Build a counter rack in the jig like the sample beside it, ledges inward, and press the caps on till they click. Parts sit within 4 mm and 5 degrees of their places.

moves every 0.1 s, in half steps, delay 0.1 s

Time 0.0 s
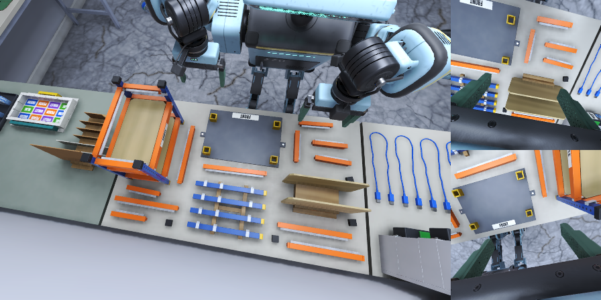C570 R478630353500600500402500518110e443587421 L564632320499600500599500483110e632601345

hold
R500496500 L500496500e499506494
R500484502e505482505 L500484502e496512484
R500470502e508466508 L500470502e493510481
R500456502498500500500e510456508 L500456502498500500500e488500482
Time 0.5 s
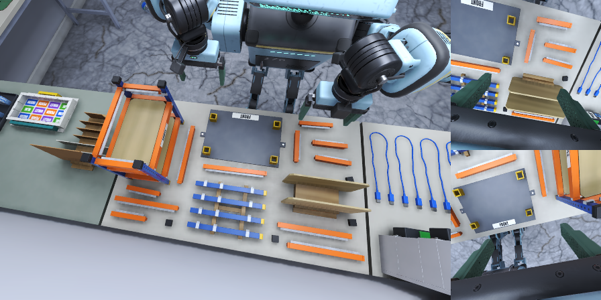C570 R478627354500600500402500518110e443585421 L564630320500600500599500483110e632603344

R500448500e510452508 L500446500e485492487
R500450500e510452506 L500448500e486482493
R500452500e509454504 L500452500e489472498
R500460500e505458505 L500460500e495466503
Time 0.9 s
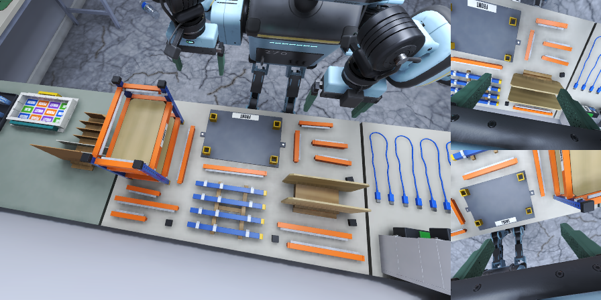C570 R478616354500600499402500518110e446575423 L564619320499600499599501483110e629601341

R500462502e505458505 L498462500e498462507
R500460500e505458505 L498462500e499460506
R500458500e505456503 L500458500e498458507
R500458500e505454505 L500458500e500458508
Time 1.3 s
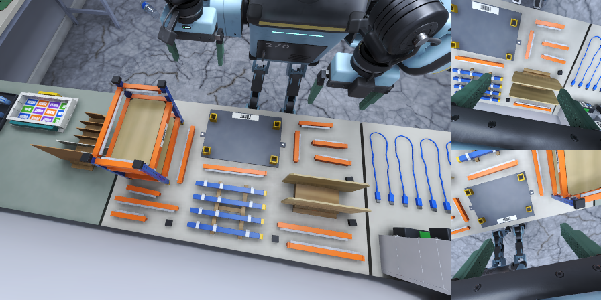C570 R478607354500600499402500518110e447566424 L564610320499600499599501483110e628593342

R500460500e505454505 L500460500e500458508
R500462500e505454503 L500462500e498460509
R500468498e504454501 L500468498e499464506
R499482496e502462500 L499482496e501472506
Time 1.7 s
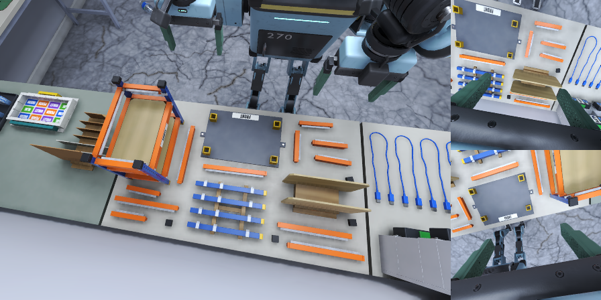C570 R478598354500600499402500518110e448556425 L564601320499600499599500483110e628583344

R501498496502500500500 L501500496502500500500
hold
L500502500
hold
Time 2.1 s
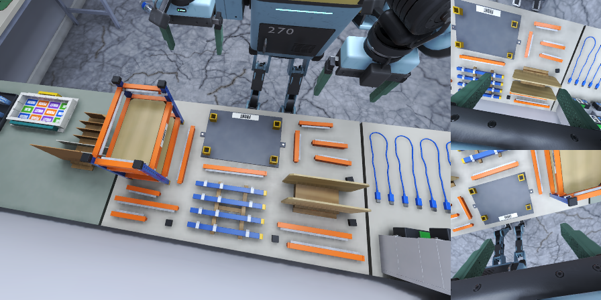C570 R478598353500600501402500518110e449551424 L564601319500600500599500483110e628581344

hold
L500498500
R500500498
L497500495497502503500
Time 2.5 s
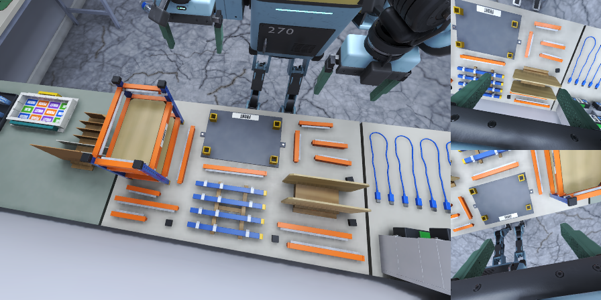C570 R478597353500600500402500518110e449551424 L564600320500600500599500483110e628580344

L494502491495504505500
L493504487491506506500
L489504482490508509500
L486504477486508512500
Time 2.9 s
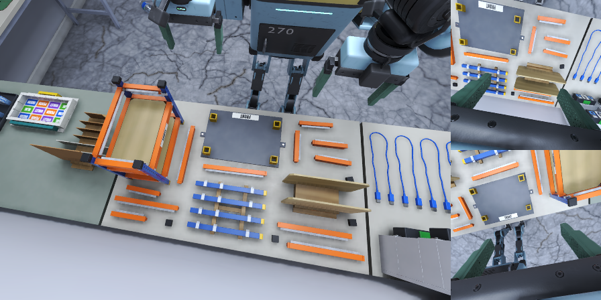C570 R478597353500600500402500518110e449551424 L562601317496600495598503479110e629581344

L483504471482510512500e509518494
L480502468479514513500e508522492
L477500464477516516500e513524493
L476496459471516517500e515520494
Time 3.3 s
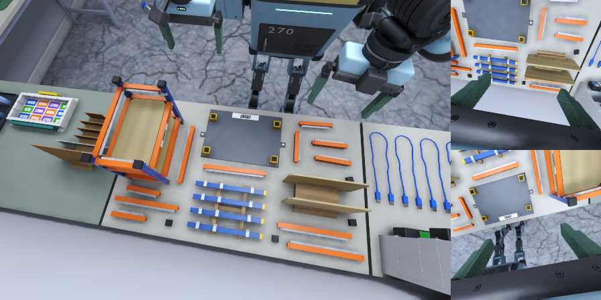C570 R478597353500600500402500518110e449551424 L558602311485597483595509470110e630585343

L477496454469518518500e517522494
L474482453463520519500e517524494
L476478452459522518500e521530493
L476470452455524519500e523532492
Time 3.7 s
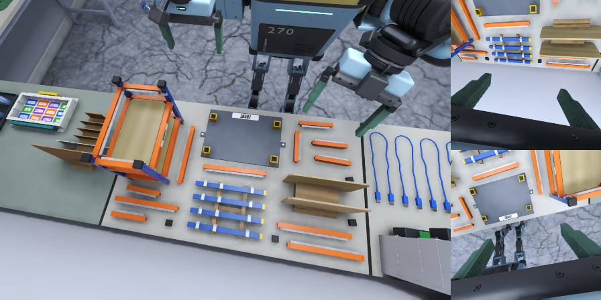C570 R478598353500600500402500518110e449551424 L553600301469587463588512454110e633589341

Re500500500 L478458452449524519500e523532494
L482454453444524516500e523538494
L486434458438524515500e526534498
L493428465433522514500e526538498
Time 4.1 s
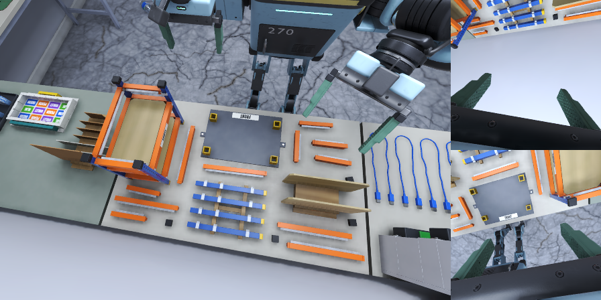C570 R478597353500600500402500518110e449552424 L549590291450563441577501436110e638596340

L498416474429520513500e529540499
L506410484424518510500e527542500
L512400497419516507500e527542502
L514396509417512506500e530532505
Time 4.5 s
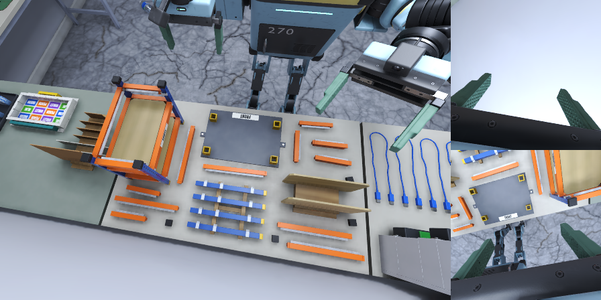C570 R478597353500600500402500518110e449552424 L549572286436521426568470433110e644605340

L509406520423510506500e526522506
L502414533428512507500e524514506
L497426546431514504500e522510507
L494438559432514500500e522512507
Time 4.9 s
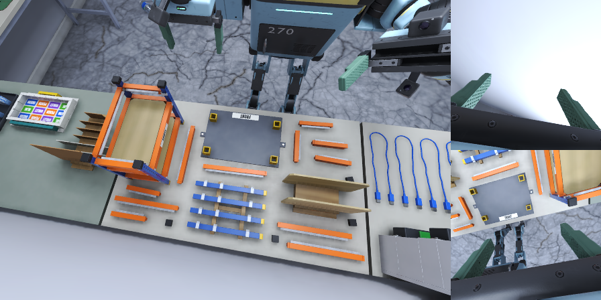C570 R478597353500600500402500518110e449551424 L551552291430477432565440454110e649609341

L493448574431516496500e520508507
L489466583430518492500e520510507
L488480594430518490500e520508507
L486498602431520486500e518504508
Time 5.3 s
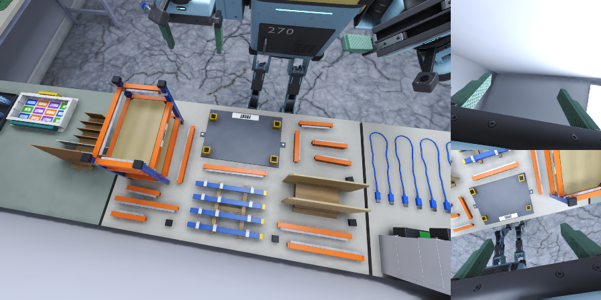C570 R478597353500600500402500518110e449551424 L549542308422451461558420484110e654611343

L481514610432524482500
L481524616433526479500
L479544618437528476500e512496505
L482562613440528471500e507496504
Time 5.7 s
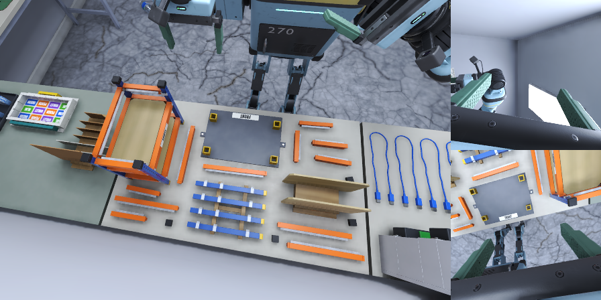C570 R478597353500600500402500518110e449551424 L545546332412453500547413518110e658611344

L485582600440526465500e507492504
L493594588441526461500e510488506
L501608572446524457500e507490504
L509614555448520455500e510488506
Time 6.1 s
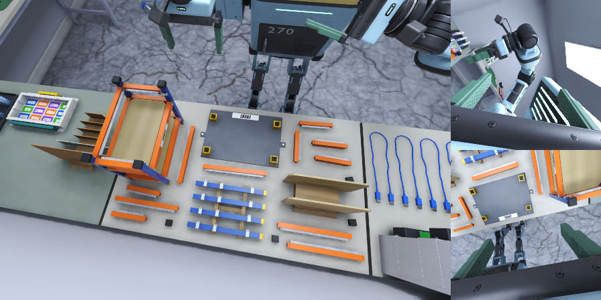C570 R478597353500600500402500518110e449551424 L542564353407485532530418549110e660610346

L515620537450516455500e507492504
L526618522452514454500e505490505
L534618506455510451500e510492506
L542610494457506451500e510490506
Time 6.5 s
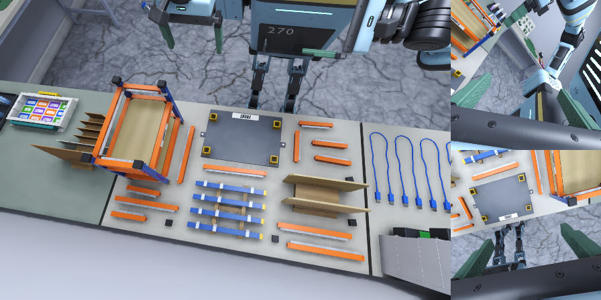C570 R478597353500600500402500518110e449552424 L547590360413530540512434574110e662608347

L547604482462504452500e510490506
L553594473464502453500e505490505
L557582465464500453500e505494503
L560572461466496455500e505494503
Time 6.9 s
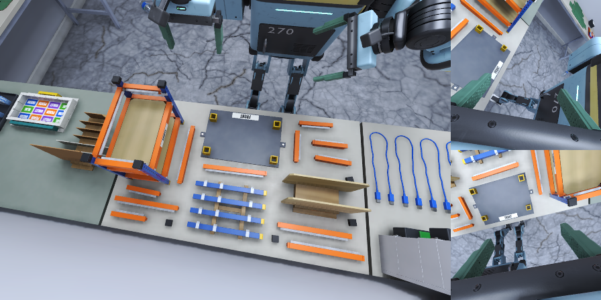C570 R478597353500600500402500518110e449551424 L557612355431568527494457590110e664607348

L562560458469494458500e505490505
L564550458472492460500e505492505
L564540458475492463500e503496503
L560532461477492464500e505494503
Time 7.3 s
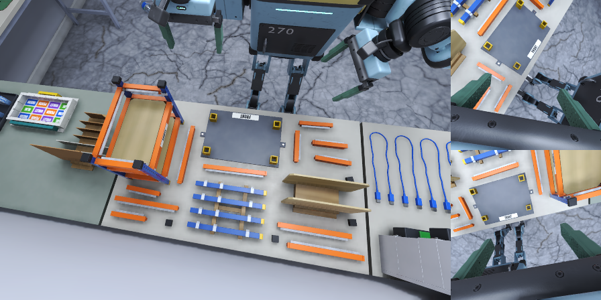C570 R478597353500600500402500518110e449551424 L571624346455589507479482596110e666605349

L557524462478490468500e503492503
L553514464479490472500e503494503
L550510469484490475500e505498503
L545508475484492477500e500496502
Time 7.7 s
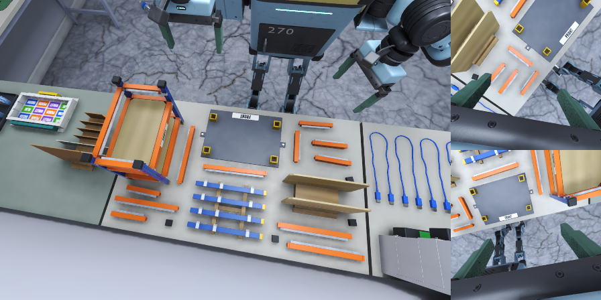C570 R478597353500600500402500518110e449551424 L583629338476597490471503596110e667604350

L538504478487492481500e502498501
L533502482488492482500
L527502485490494486500
L520500489493496489500
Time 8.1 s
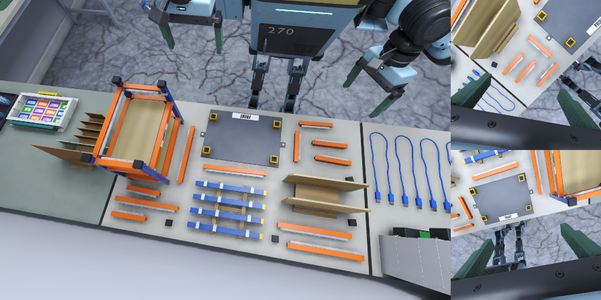C570 R478597353500600500402500518110e449551424 L591630334491597479467517593110e668604350

L515500492496496493500
L507498496497498497500
hold
L502500500
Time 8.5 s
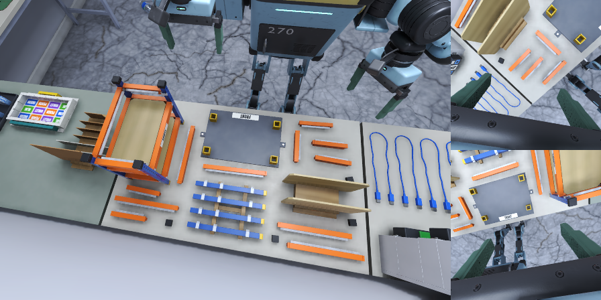C570 R478597353500600500402500518110e449551424 L594629332496597476466521592110e668603351

hold
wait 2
R498500500
R494500501498498500500
R489498498496496501500
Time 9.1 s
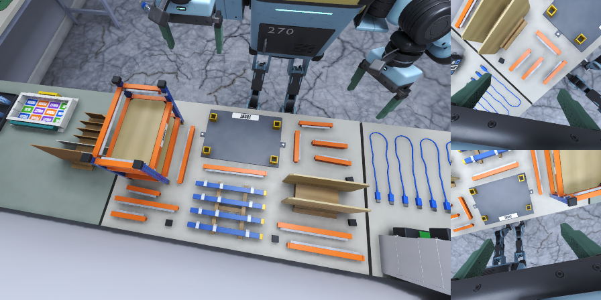C570 R478597353500600500402500518110e448551424 L594629332496597476466521592110e668603351

R483498498492494500500
R479498497490494500500e487506522
R473498498488492501500e486506526
R468496497484488504500e480510529
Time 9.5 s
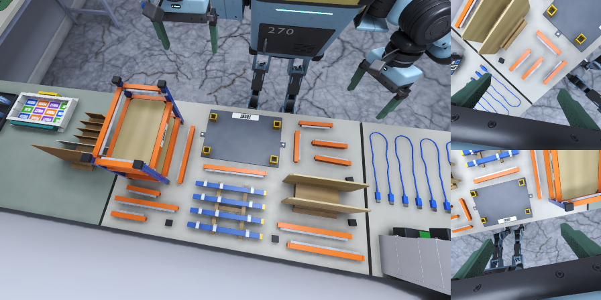C570 R475597353500600495401500514110e446553427 L594630332495597476466521592110e668603351

R462496497483486504500e477514530
R458496496481484505500e474518535
R455496494479482505500e472522538
R453496495477478508500e469526541
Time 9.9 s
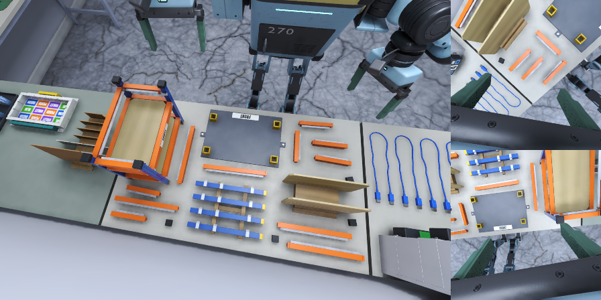C570 R467596352498598482400499504110e441556433 L594629332495597476466521592110e668603351

R453496495474476510500e467532543
R453496495472474511500e466538545
R453496493470472513500e465544543
R454494490469470516500e465548541
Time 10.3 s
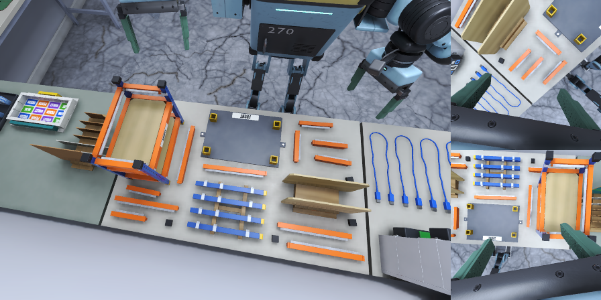C570 R457596351497593463401491487110e434563443 L594630332495597476466521592110e668603351

R460496489467468518500e464556540
R466494488464466523500e466562537
R472492486463464525500e465570533
R482488484460462530500e466576529
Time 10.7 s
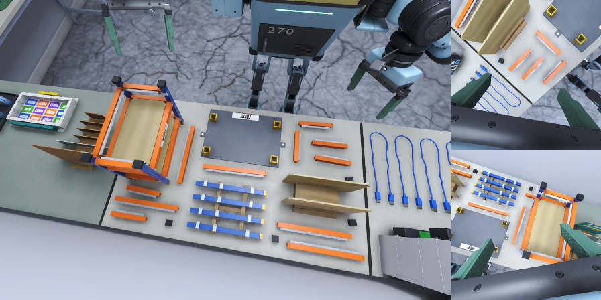C570 R448594349496580441409472468110e427574451 L594630332495597476466521592110e668603351

R491486480457460533500e469580518
R503478477455460536500e471584509
R510464473448464539500e475586500
R513448468439470537500e479586491
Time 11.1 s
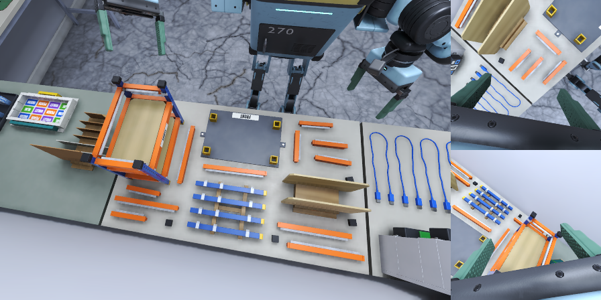C570 R446591345501557418432440458110e420592455 L594630332495597476466521592110e668603351

R515430468435478530500e484578483
R511418470435486520500e489562480
R513414476437488513500e493550479
R519408487437488511500e492544475
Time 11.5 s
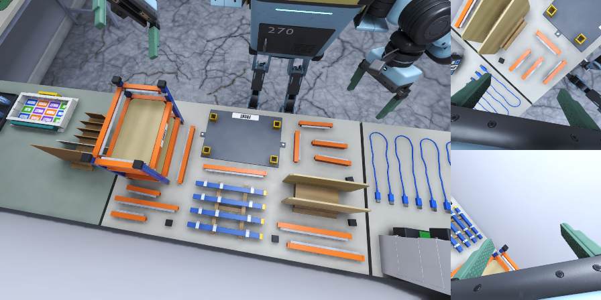C570 R449577338508515401455412483110e416608453 L594630332496597476466521592110e668603351

R527412500439486511500e495542472 Le495504497
R539420509441480510500e497540470
R552430518444476514500e498534467
R567438529445472520500e500530465
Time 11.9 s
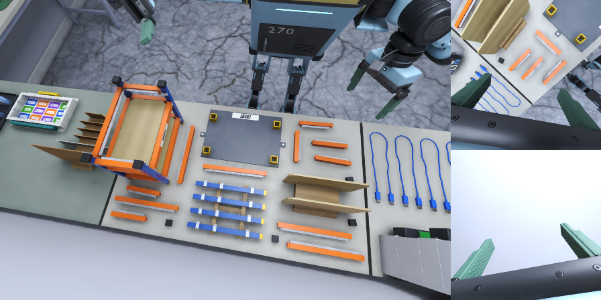C570 R455558337520472406463409520110e416616447 L594630332496597477466521592110e668604351

R581456536448470525500e501528461
R593470543452468530500
R603490549457464535500
R608506554458464539500e506514455
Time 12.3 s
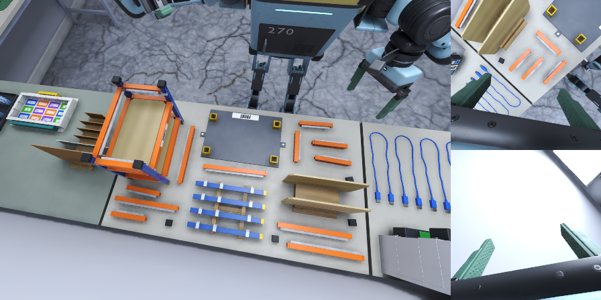C570 R472548345547446430472416546110e416622439 L594630332496597476466521592110e668604351

R610526556463464544500e507514453
R610546554467464549500e507508453
R604564549472464552500e508502455
R598582546474466556500e510500454
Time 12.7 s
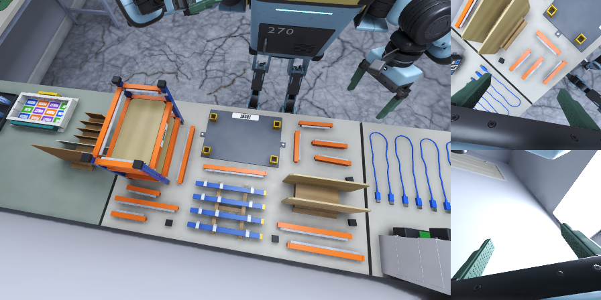C570 R496553357579451462483424563110e417624429 L594630332496597476466521592110e668604351

R588594540479468559500e510498454
R578606534482472562500e511492454
R562608526485476563500e512488456
R548614519485480565500
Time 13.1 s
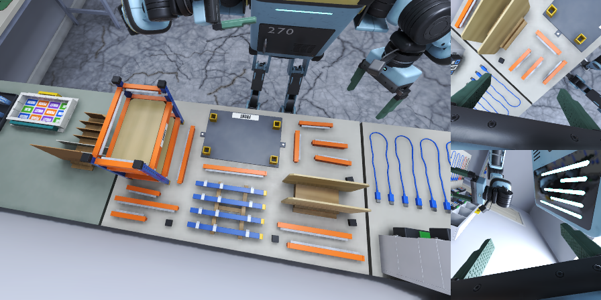C570 R515573365598486489498431572110e419624419 L594630332496597476466521592110e668604351

R531616509487484565500
R516612500489486564500
R504608493489490564500
R493598487490496562500
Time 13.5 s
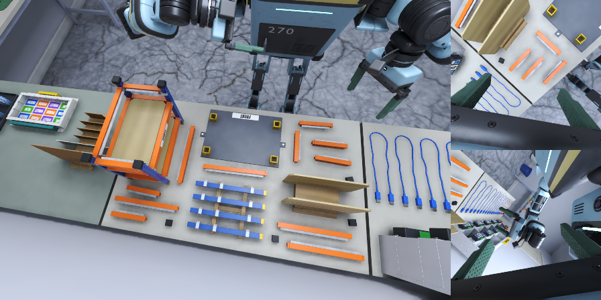C570 R523597368594533502519442579110e422620410 L594630332496597476466521592110e668604351

R481588482490500560500e516482465
R472578478489502558500
R465568474491504556500
R460556471490506552500
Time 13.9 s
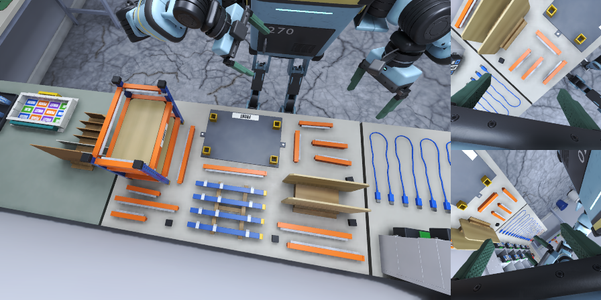C570 R519617364570571500539462583110e425616403 L594630332496597476466521592110e668604351

R458544471489508550500
R458534471489508546500
R458526473490510542500
R459518475491510537500
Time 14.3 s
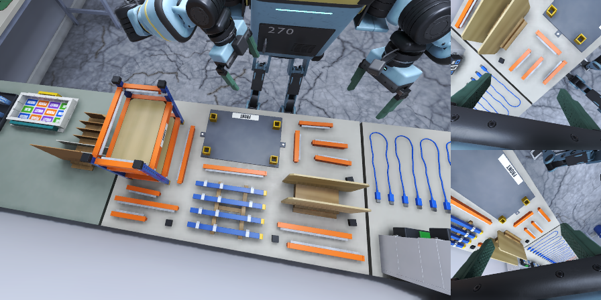C570 R510627358539591490554486583110e428611398 L594629332496597476466521592110e668604351

R461510476490510535500
R464506480491510531500
R469502481492510527500
R473500484493510522500
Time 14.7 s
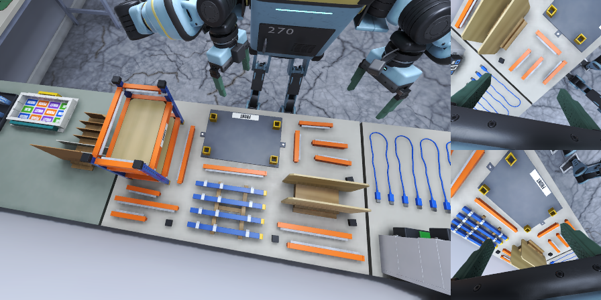C570 R501630353513597482561506579110e431607395 L594630332496597476466521592110e668604351

R478498487494508518500
R484498492495504514500
R488498495496504509500
R493498496497502505500
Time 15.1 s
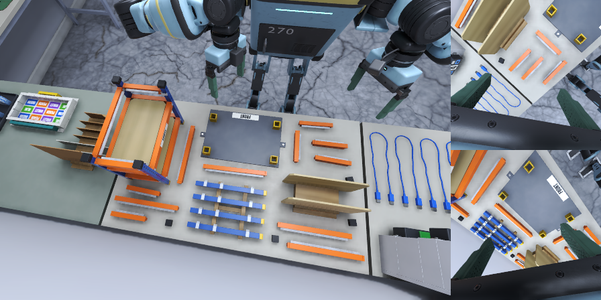C570 R496630350499597477564518575110e432604393 L594630332496597476466521592110e668604351

hold
R498500500500500502500
hold
hold
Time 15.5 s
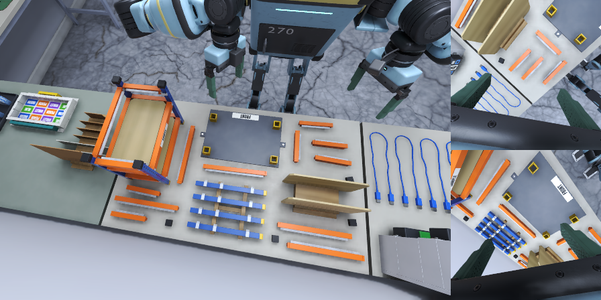C570 R495629350496597476564521574110e432604393 L594630332496597476466521592110e668604351

B501501500
B505505500
B511513500
B518521500
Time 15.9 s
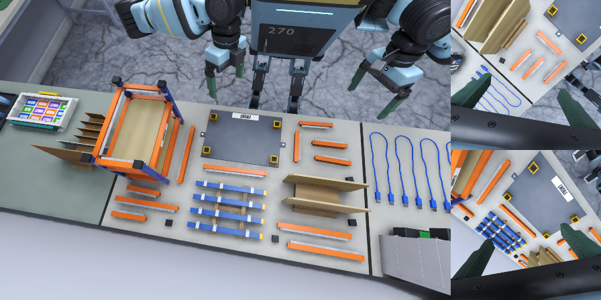C570 R496629349496597476564521574110e433604392 L595629331496597476466521591110e669604350

B524527500
B528531500
B529532500
B527531500
